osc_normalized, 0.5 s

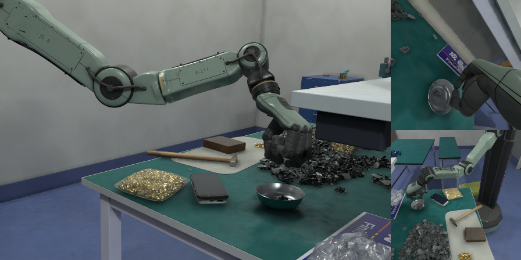R 799 -204 93, -16 -14 -98, 67 -75 0, 0, tips 23 44 129, 24 69 131, 8 52 90, -14 48 80. Camera 554 -1070 370, 5 97 -22, 100 -4 4

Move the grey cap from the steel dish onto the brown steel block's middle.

[0.000, 0.000, -0.277, 0.000, 0.000, 0.000, 1.00, 0.000, 0.000, 0.000, 0.000, 0.000, 0.000, 0.000, 0.000, 0.000, 0.000, 0.000, 0.000]
